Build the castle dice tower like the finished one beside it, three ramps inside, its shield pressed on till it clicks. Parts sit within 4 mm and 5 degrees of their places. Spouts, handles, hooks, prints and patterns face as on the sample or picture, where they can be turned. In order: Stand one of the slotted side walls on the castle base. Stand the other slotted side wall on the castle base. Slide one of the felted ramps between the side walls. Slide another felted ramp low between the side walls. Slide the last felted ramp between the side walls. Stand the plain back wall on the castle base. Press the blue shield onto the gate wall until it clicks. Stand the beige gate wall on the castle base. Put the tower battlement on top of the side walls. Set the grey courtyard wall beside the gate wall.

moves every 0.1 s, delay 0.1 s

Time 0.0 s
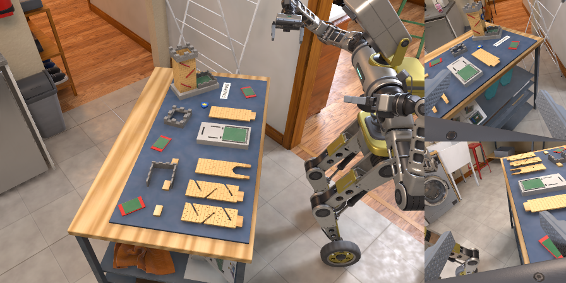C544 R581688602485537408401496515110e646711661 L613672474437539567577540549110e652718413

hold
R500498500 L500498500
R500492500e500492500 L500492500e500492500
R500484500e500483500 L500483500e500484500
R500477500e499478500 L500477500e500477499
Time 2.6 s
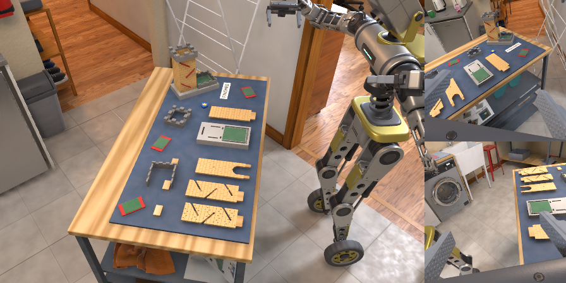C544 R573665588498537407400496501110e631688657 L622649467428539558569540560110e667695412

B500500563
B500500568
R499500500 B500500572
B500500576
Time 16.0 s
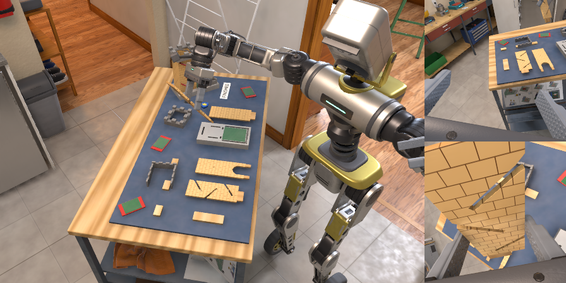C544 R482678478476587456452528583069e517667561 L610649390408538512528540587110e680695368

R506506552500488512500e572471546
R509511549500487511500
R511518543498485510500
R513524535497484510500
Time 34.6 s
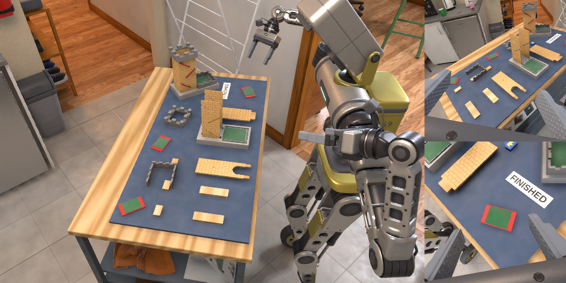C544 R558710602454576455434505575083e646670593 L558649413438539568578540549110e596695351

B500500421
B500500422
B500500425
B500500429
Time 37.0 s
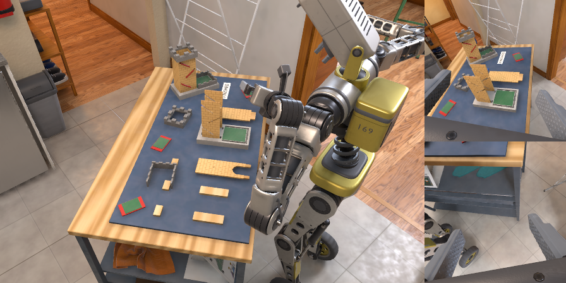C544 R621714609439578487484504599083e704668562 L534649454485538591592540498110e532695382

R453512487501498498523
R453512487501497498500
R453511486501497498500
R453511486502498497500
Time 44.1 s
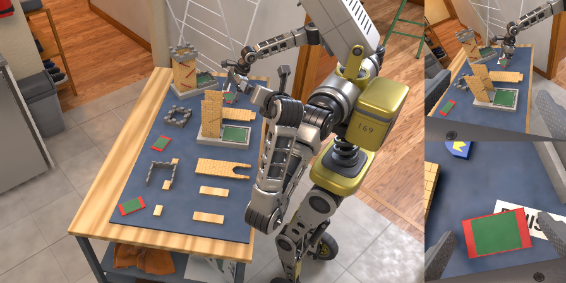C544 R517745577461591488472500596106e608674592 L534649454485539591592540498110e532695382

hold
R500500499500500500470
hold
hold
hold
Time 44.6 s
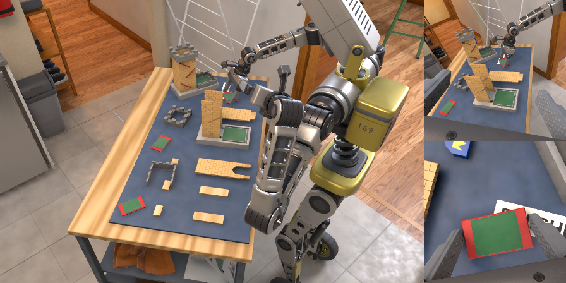C544 R517745577461591488472500596081e608674592 L534649454485539591592540498110e532695382

hold
R500499500500500500493
R500499500500500500504
hold
R500500501
hold
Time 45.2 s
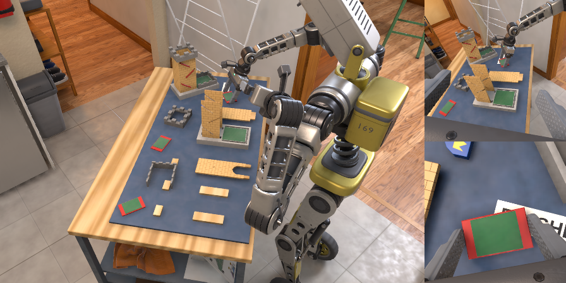C544 R517745577461591488472500596081e608674592 L534649454485538591592540498110e532695382

hold
hold
R499494499501501500490 L498498500500501500500
R497486498501502500500 L494495501501503499500
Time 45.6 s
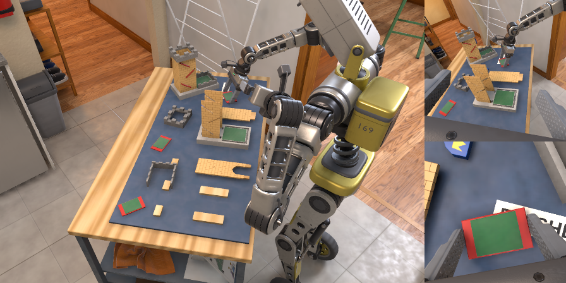C544 R517745577461591489472500596081e608674592 L534649454486539591592540498110e532695382

R488480491501505501500 L487488504503507498500
R477476483502509502500e482484492 L479481507504510497500
R468472479502511504500e475480487 L472473512506512496500
R464469478502512506500e473483484 L468467517509513496500
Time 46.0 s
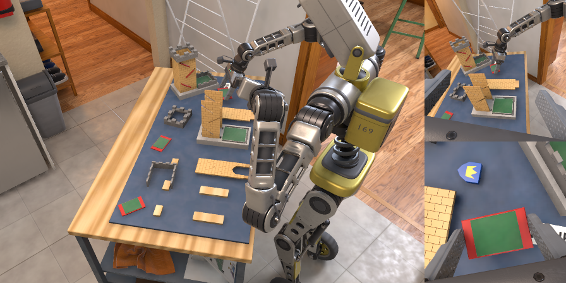C544 R508733571457590496484496599081e601667589 L525640458501533594592536486110e529689380

R465467476501512508500e476485483 L468467523512511495500
R468467474501511510500e479487484 L468471526514509494500
R469464472500510512500e481486484 L466481525516505493500
R471464470499509513500e483486484 L465494522517500493500
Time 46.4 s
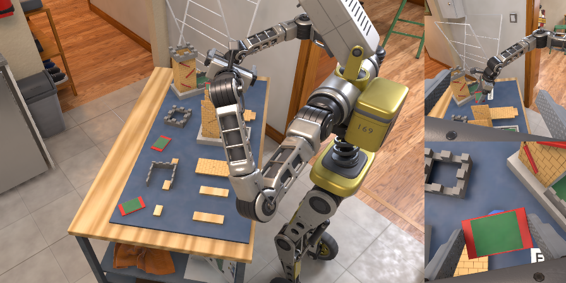C544 R495720561446584505500494600081e593662583 L512628467516516597592532479110e526680380

R475465468499508513500e485487484 L465505518517496493500
R477464466499507514500e485487483 L465510517517493493500
R480465463498505514500 L466515516515490493500
R483467460498503514500 L466520514513489493500
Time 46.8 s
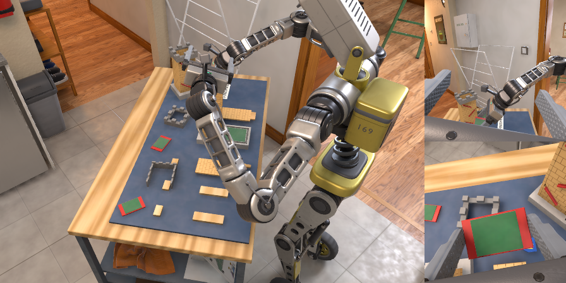C544 R484704546431571511512497599081e585656576 L497631476510490599596525493110e526683380

R489471457499502514500 L467523513512487493500
R495477454500502513500 L467525512510485493500
R500486455501502511500 L468529510507485493500
R503495459501502508500 L469531508506484493500
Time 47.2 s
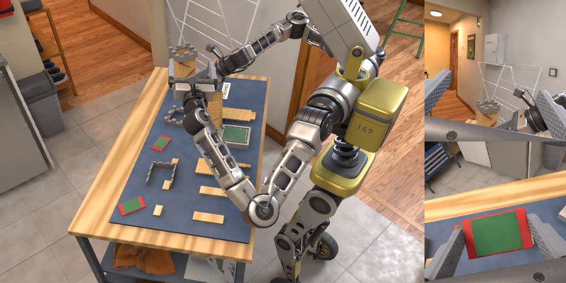C544 R480693527418556513516500599081e580653568 L482642482488474596598514516110e529692382

R505503471501501505500e491502486 L470534507504483492500
R507506485501501502500e495501492 L471536507502483492500
R505504495e498501497 L472537506501484492500
L473539504500484492500
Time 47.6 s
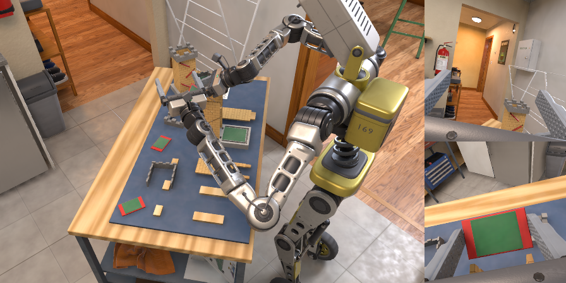C544 R482694516415551516518500598081e575654561 L467659485459472587590500543110e531697383

R500501500 L474541502497484491500
L476542501496484490500e490480497
L479543500495485490500e488480500
L481544498494485490500e487481502
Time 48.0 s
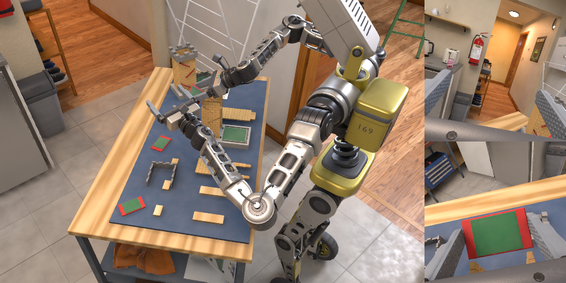C544 R482694516415551515518500598081e575654562 L457678486436484575577491564110e528691382

L486547494492486489500e489484502
L490550491491488489500e492491503
L492549492491489489500e493498505
L493546493490489488500e493502507
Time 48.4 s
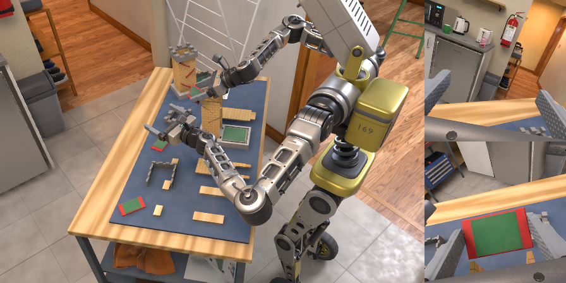C544 R482694516415551515518500598081e575654562 L451699483421504562561489578110e524687384

L494542495489490488500
L494538497488492488500
L493533499488493488500
L493528501488494489500
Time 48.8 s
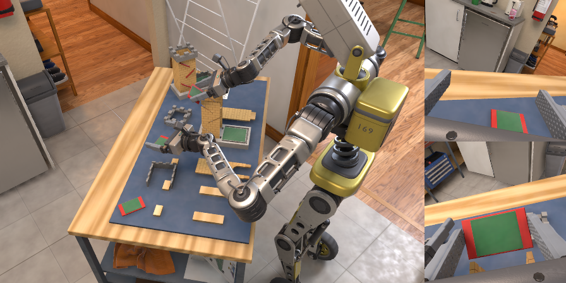C544 R482694516415551515518500598081e575654562 L449715482417526550549493587110e521689387

L494520503490495491500
L496512503493497494500
L498507502496499496500
L499503501498499498500
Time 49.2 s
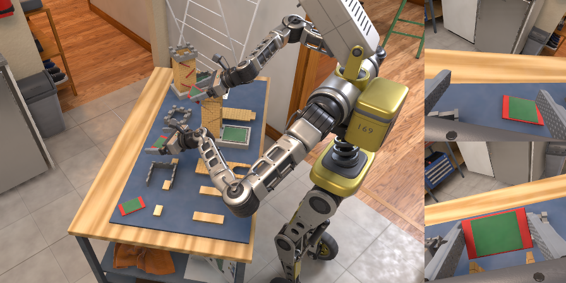C544 R482694516415551515518500598081e575654562 L446722483418541540543499590110e518693393

L499501501499499499500
L499502501499500499500
hold
hold
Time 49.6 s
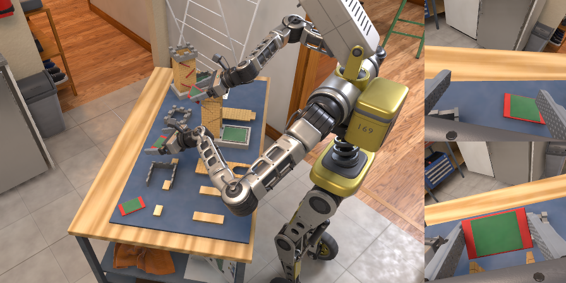C544 R482694516415551515518500598081e575654562 L446724483419544538543500590110e517694395

hold
R502503500
R505505499
R506506499
R506505499
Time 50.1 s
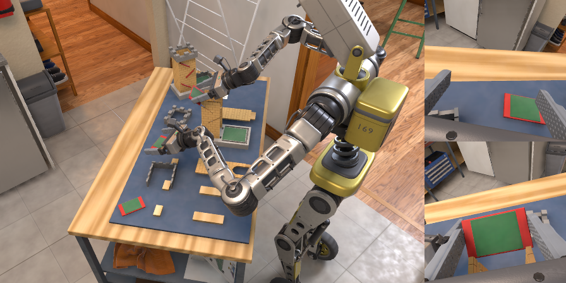C544 R484695516415551515518500598081e575655562 L446723483419544539543500590110e517694395

R507505499
R507505499
R507505498
R508506498
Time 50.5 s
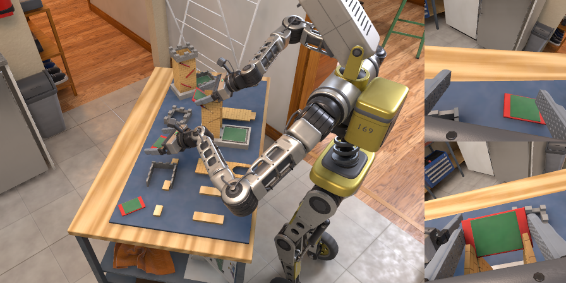C544 R487698515415551515518500598081e576656563 L446723483419544539543500590110e517694395

R510507499
R511508499
R512509498
R512509498e501502502
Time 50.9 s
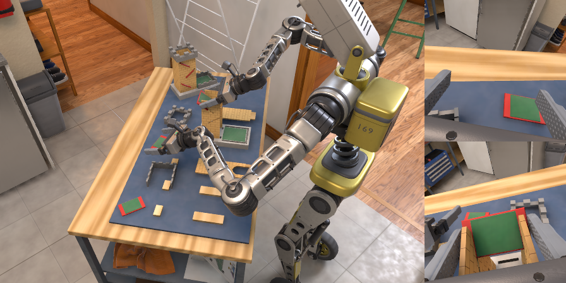C544 R491701515415551515518500598081e577657565 L446723483419544539543500590110e517694395

R510507498e501499501
R508505498
R505503499
hold
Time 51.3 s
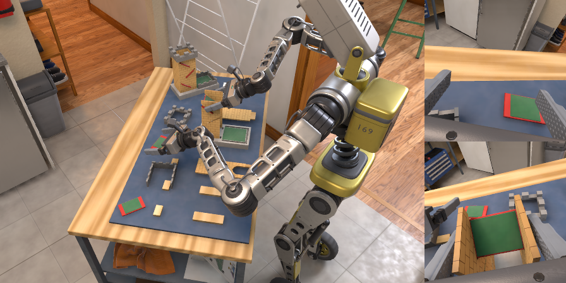C544 R495704514415551515518500598081e577658565 L446723483419544539543500590110e517694395

hold
hold
R499500500500500500514
hold
hold
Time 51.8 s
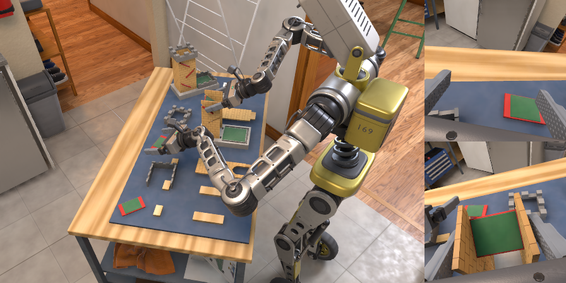C544 R495704514415551515518500598095e577658566 L446723483419544539543500590110e517694395

hold
R502497500 L503503504
R504491499 L507507512
R505484500 L513513521500500500496
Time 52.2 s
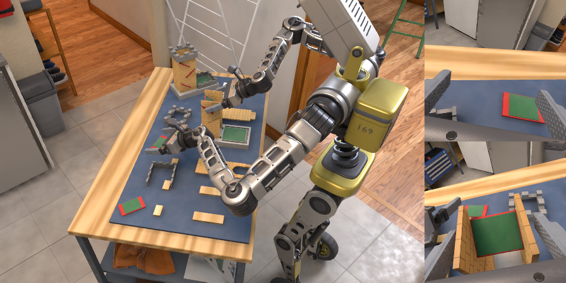C544 R496703514415551515518500598095e577658566 L447724484419544539543500590110e517695395

R505480501500501499500 L520520530500501500500
R505474508499501497500 L520522530
R505468518498502495500 L514518522
R509465529498502495500e521476519 L507511512
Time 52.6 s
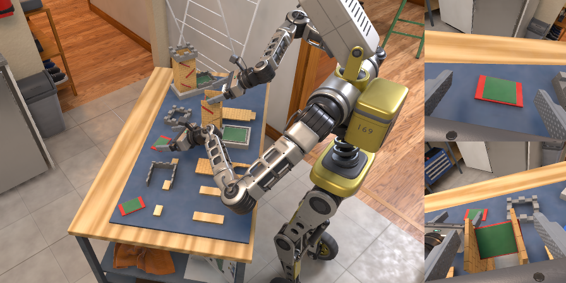C544 R498693516417554516519500598095e580652568 L454732496419544539544500590106e517705404

R516468535499502496500e528478525
R523472539499501497500e535483529
R526477541
R527481542500500500500 L500500500
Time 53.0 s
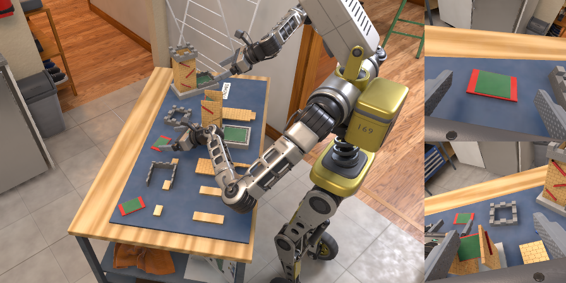C544 R506679532421558517521501598095e592643578 L456734498419544539544500590106e518708407

R527485543501499501500
R526489545501499503500 L500500500
R524493546501498504500e553508524
R520499545501498504500
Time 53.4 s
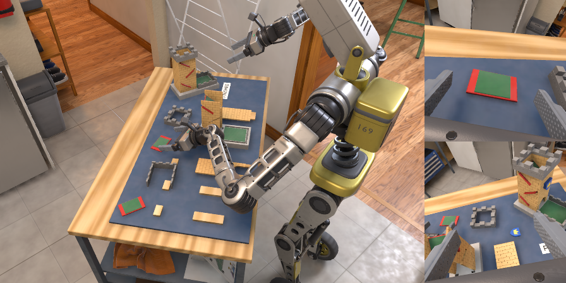C544 R518673551418556516520501598095e612644591 L456734498419544539544500590106e518708406

R513504542502498504500
R507508533
R503507520500500501500
R501503509
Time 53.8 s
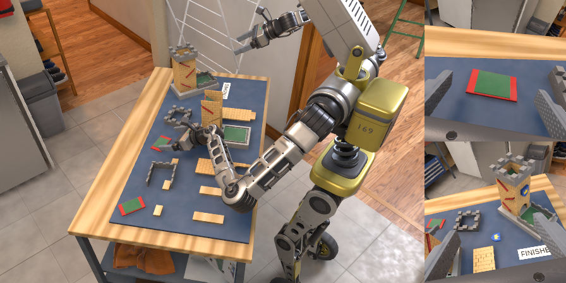C544 R524675568416552515517500599095e630650597 L456734498419544539544500590106e518708407

R500501503500500500500
hold
hold
hold
L497505502
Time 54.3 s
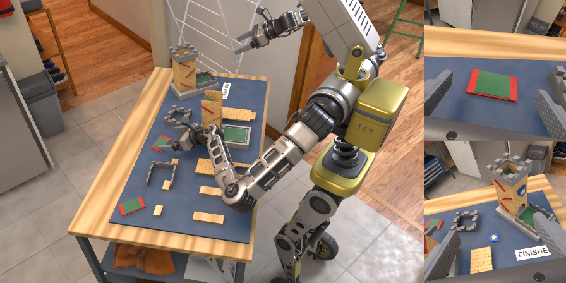C544 R524675569415551514517500599095e632651598 L456734498419544539544500590106e518708407

L494511504
L492516505500499500500
L491518505
L493515504
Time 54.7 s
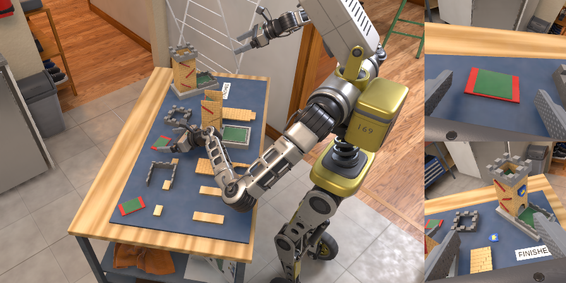C544 R524675569415551514517500599095e632651598 L453739499419544539543500590106e518710409

L495510503
hold
L499501500
L500500500
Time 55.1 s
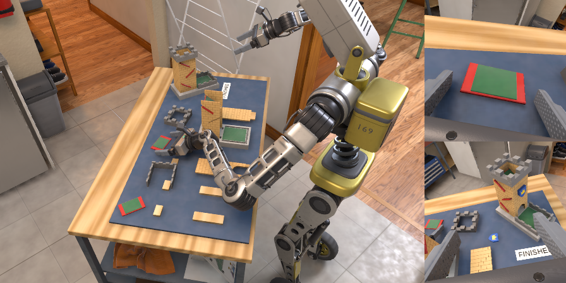C544 R524675569415551514517500599095e632651598 L451743501419544538543500590106e519712412

L500500500500500500469
hold
hold
hold
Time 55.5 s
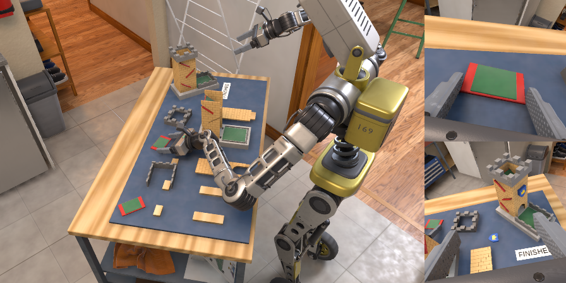C544 R524675569415551514517500599095e632651598 L451743501419544539543500590081e519712412

hold
L500500500500500500494
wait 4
L500494500500501500490
L500489500499503500500
L500489501499507501500
L501491503499512502500
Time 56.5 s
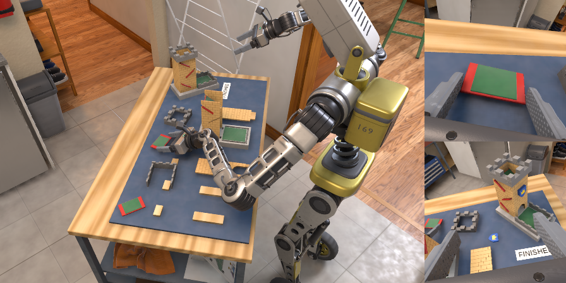C544 R524675569415551514517500599095e632651598 L451741501420544540545501589081e518710411

L501493504500516503500
L501494505500517504500
L502495504499518504500
L502495504499518504500
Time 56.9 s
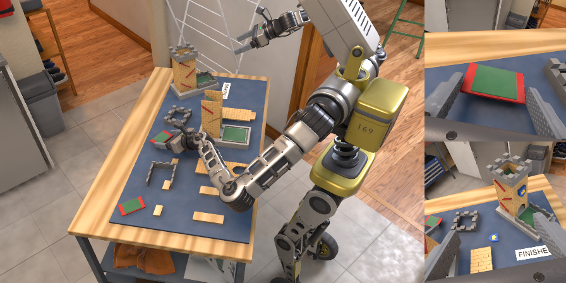C544 R524675569415551514517500599095e632651598 L451738503428541556563504578081e516704405

L503496503499518505500
L503496504498518505500
L504496504497518505500
L504496504498517505500
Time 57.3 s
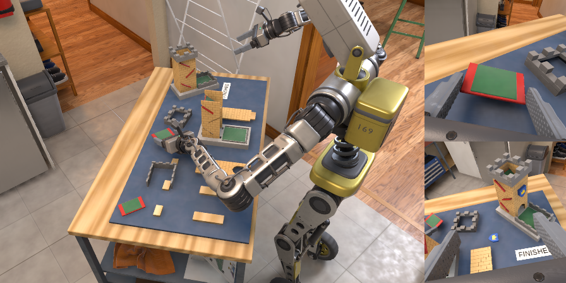C544 R524675569415551514517500599095e632651598 L453736504444538574581511557081e514696401

L505496503498517505500
L505496503497517506500
L505496503496517506500
L506496503496517505500
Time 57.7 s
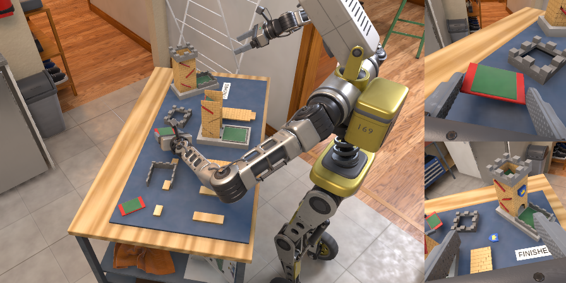C544 R524675569415551514517500599095e632651598 L455734506464537586593521530081e507683403

L506496502495517505500
L506497502494517506500
L506497503494517506500
L507496504494516505500
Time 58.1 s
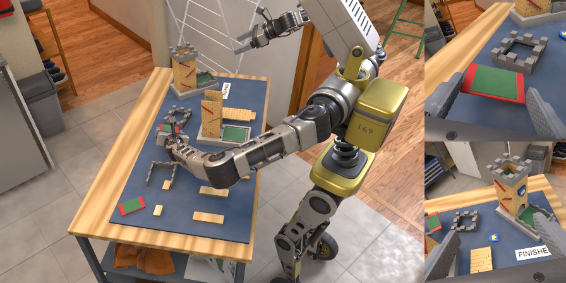C544 R524675569415551514517500599095e632651598 L457732507481540590595530507081e504676406

L507496503494516505500
L508496503494516505500
L508496504494516505500
L508495504493516505500e493487516
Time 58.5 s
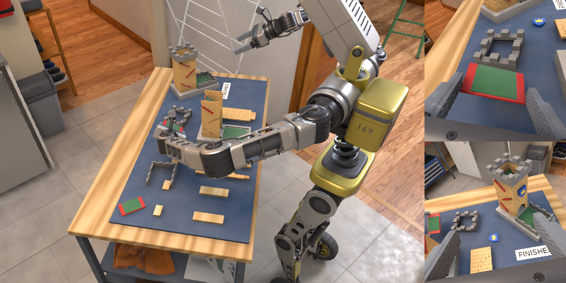C544 R524675569415551514517500599095e632651598 L461730508502549587590538477081e501671412

L507495503492516505500
L507495504493516505500
L508496504493516504500
L508495504492516504500
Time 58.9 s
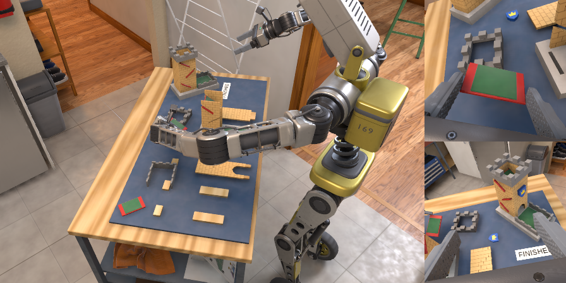C544 R524675569415551514517500599095e632651598 L464728510517558580579540454081e499667418

L508494504492516504500
L509495504492516504500
L509495504491516504500
L508494504491516504500
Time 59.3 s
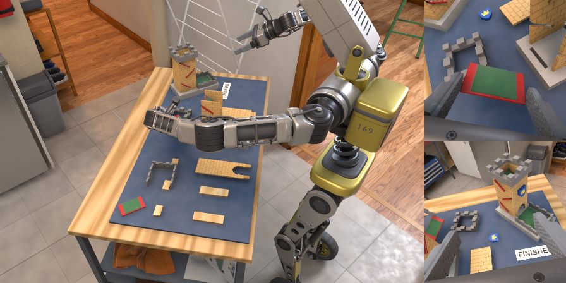C544 R524675569415551514517500599095e632651598 L468726511531568566563538432081e497663426

L508494504492516503500
L508494504492515503500
L508495504491515503500
L509495504491516502500
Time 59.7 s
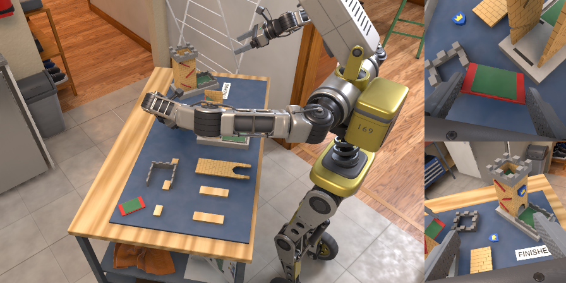C544 R524675569415551514517500599095e632651598 L471724513541578548542530414081e497660437

L509494504491516502500
L508494504491516502500
L508494505491516502500
L509495505491516502500
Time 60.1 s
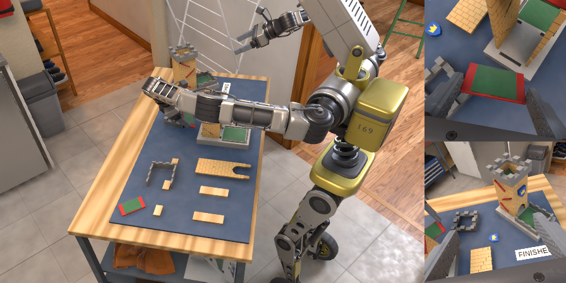C544 R524675569415551514517500599095e632651598 L475721515547584525518519403081e498658450

L509496504491516501500
L509497503491515501500
L508498502493513501500
L507499501495511501500
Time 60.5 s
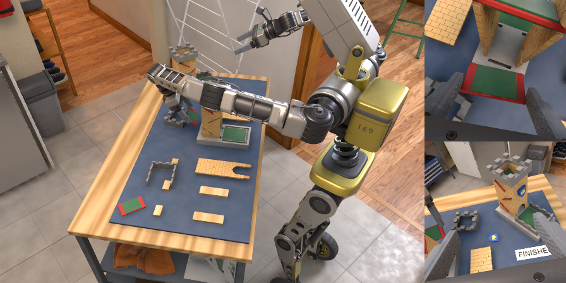C544 R524675569415551514517500599095e632651598 L479719516549587502494505400081e502659465

L505500500497507500500
L502501499499503500500
L500501499500501500500
hold
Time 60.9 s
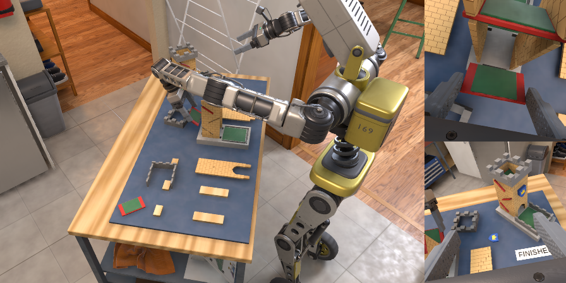C544 R524675569415551514517500599095e632651598 L481719516548587491482500402081e504660469

hold
L504502500
L507504500
L507505499
